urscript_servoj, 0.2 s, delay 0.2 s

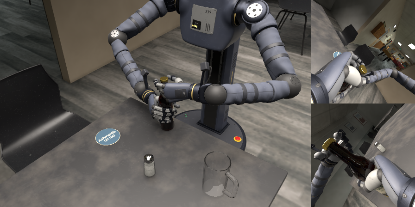R joints 63 23 -103 84 69 26 86, 512 132 102, -25 97 1, 97 25 3, 14, tips 16 23 122, 21 57 123, 5 47 121, -12 54 120, -27 72 109. L joints 42 45 -43 95 129 -50 18, 512 75 220, -46 -88 -14, -89 46 6, 22, tips 15 -21 124, 15 -72 125, 7 -44 72, -10 -40 66, -22 -39 60. Torso joints 594. Camera 1232 648 787, -61 -52 -59, -63 77 -3
servoj([1.0968, 0.4050, -1.7926, 1.4668, 1.1978, 0.4473, 1.5026]) # right
rq_move(217) # right
set_thumb([0.016, 0.023, 0.122]) # right
set_index([0.021, 0.057, 0.123]) # right
set_middle([0.005, 0.047, 0.121]) # right
set_ring([-0.012, 0.054, 0.120]) # right
set_little([-0.027, 0.072, 0.109]) # right
servoj([0.7389, 0.7925, -0.7582, 1.6577, 2.2568, -0.8751, 0.3159]) # left
rq_move(195) # left
set_thumb([0.015, -0.021, 0.124]) # left
set_index([0.015, -0.072, 0.125]) # left
set_middle([0.007, -0.044, 0.072]) # left
set_ring([-0.010, -0.040, 0.066]) # left
set_little([-0.022, -0.039, 0.060]) # left
set_torso([0.594])

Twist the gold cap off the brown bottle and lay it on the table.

servoj([1.1101, 0.4020, -1.8060, 1.4628, 1.1969, 0.4350, 1.5285]) # right
rq_move(255) # right
set_thumb([0.018, 0.060, 0.109]) # right
set_index([0.020, 0.043, 0.118]) # right
set_middle([0.005, 0.045, 0.120]) # right
set_ring([-0.011, 0.048, 0.118]) # right
set_little([-0.027, 0.069, 0.109]) # right
servoj([0.7363, 0.7892, -0.7617, 1.6617, 2.2557, -0.8722, 0.3180]) # left
rq_move(217) # left
set_thumb([0.015, -0.026, 0.124]) # left
set_index([0.015, -0.066, 0.125]) # left
set_middle([0.006, -0.043, 0.075]) # left
set_ring([-0.010, -0.040, 0.067]) # left
set_little([-0.021, -0.039, 0.060]) # left
